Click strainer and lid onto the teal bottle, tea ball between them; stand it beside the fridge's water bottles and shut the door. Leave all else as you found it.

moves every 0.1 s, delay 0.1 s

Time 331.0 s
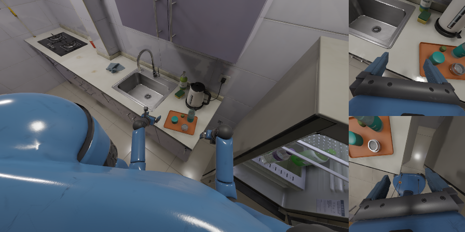C557 R556682324495597525598510481094e555651234 L460693379524563574594505466094e455651256 E521557

hold
E490497
E464489
E431479
E402470
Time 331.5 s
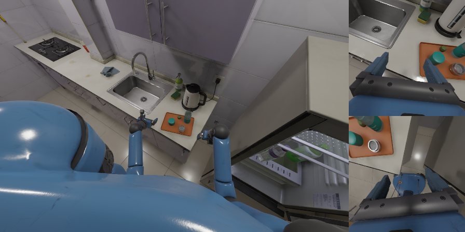C555 R548682328493597524599510489094e554652238 L448693374518563576596505474094e453652251 E517556

E388466
E394468
E419475
hold
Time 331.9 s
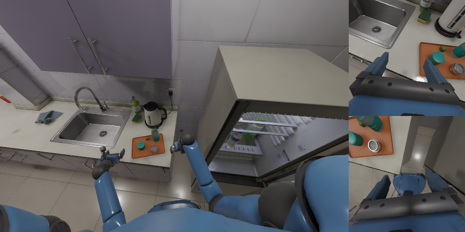C547 R502685338483597519594510534094e547654260 L391696335482563576598505519094e450654227 E491548

hold
hold
hold
hold
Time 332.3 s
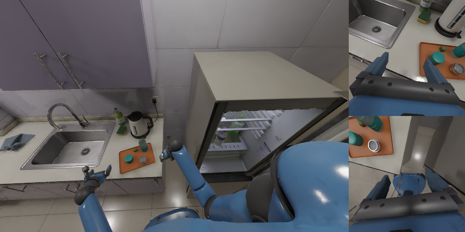C545 R490686337481597517589510544094e543655265 L380696322474563573595505530094e451655221 E484546

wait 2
B500502499
B501508495
B502518489
B503529483
B503538478
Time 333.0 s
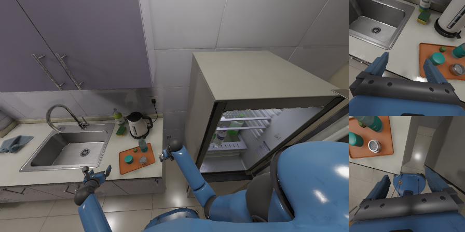C545 R489686337480597517589510544094e541655264 L379696322474563573595505530094e449655221 E484546

L495502499 B504545473
B505550470
B506553468
B506553468
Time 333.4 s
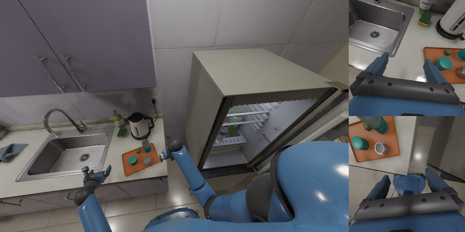C545 R490686337481597517589510544094e543655265 L380696322474563573595505530094e451655221 E484546

B506551468
B505547471
B505542474
B504534479
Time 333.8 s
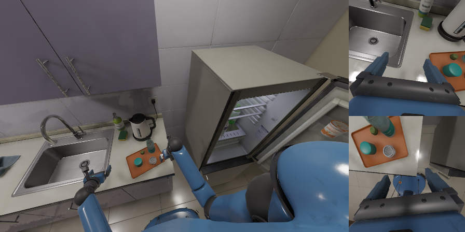C545 R490686337481597517589510544094e544655265 L380697322474563573595504530094e451655221 E484546

B502525485
B501514491
hold
hold
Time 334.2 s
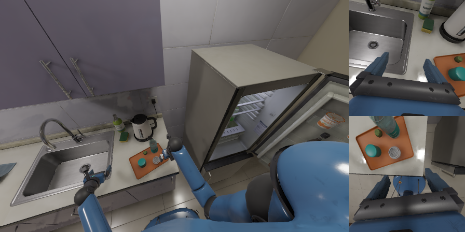C545 R490686337481597517589509544094e545655265 L381697322474563573595504530094e453655221 E484546

hold
hold
hold
hold
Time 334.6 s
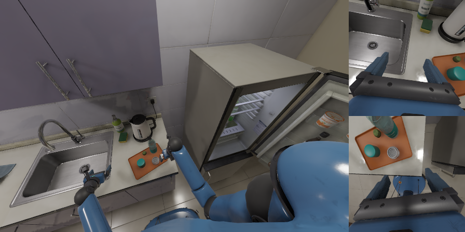C545 R489686337481597517589510544094e542655264 L380696322474563573595505530094e449655221 E484546

L510502503500503500482 B500500500
L525503508499506500500
L539504513498510500500
L548505515498512499500
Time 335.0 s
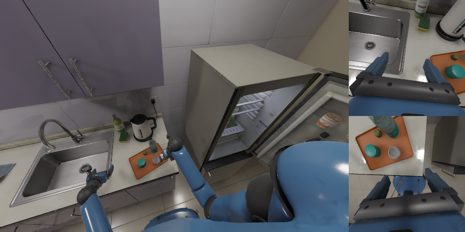C545 R490686337481597517589510544094e544655265 L386697324477563574597505526094e452655220 E484546

L550506515498513499500
L549507515498513499500
L549507516498513499500
L549507516498513499500
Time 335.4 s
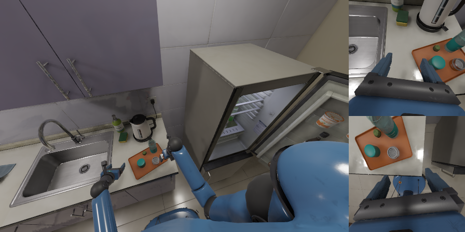C545 R489686337481597517589510544094e543655265 L406700330491566575600505507076e450655217 E484546

L550506516498513499500
L551505516498514499500
L550506515498514499500
L550506515498513498500
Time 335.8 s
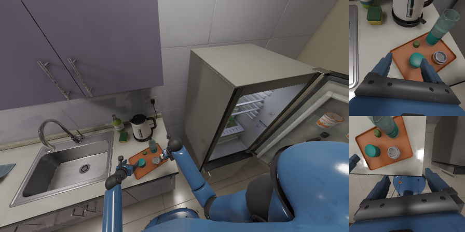C545 R490686337481597517589510544094e543655265 L428703337506568573599504488076e447655218 E484546

L550506516498513498500
L549507515499513499500
L547511514499514499500
L542515512498514499500
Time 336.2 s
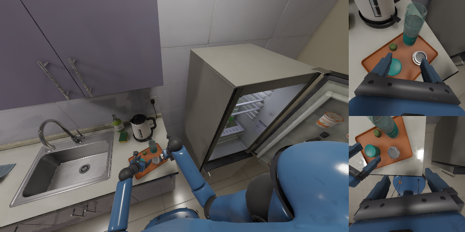C545 R490686337481597517589510544094e543655265 L450706344521570568595502469076e445655224 E484546

L527518508499512499500
L512519503500509499500
L503512501
L500504500500501499500
